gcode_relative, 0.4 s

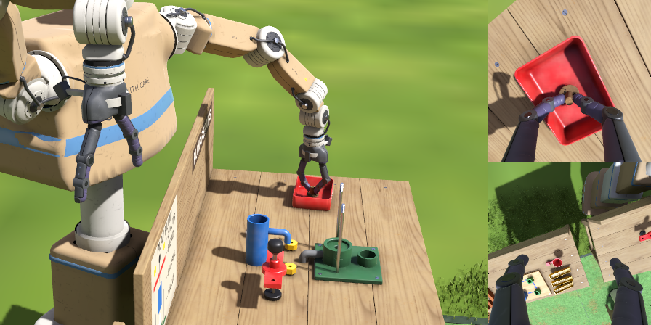R 343 -435 529, 3 0 -100, 0 100 0, 126, tips 0 -74 146, 0 74 147. L 266 675 40, 2 10 -99, 99 -17 0, 10, tips 0 13 146, 0 -14 146. Base. Camera 1000 -1351 1034, -39 83 -40, 90 44 3

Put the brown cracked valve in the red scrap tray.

T2 G91 G1 X0.4 Y0.2 Z0.2 A0.0 B0.0 C0.0 S27.7
T2 M100 (thumb) 0.0 8.8 0.3
T2 M100 (index) 0.0 -10.1 0.4
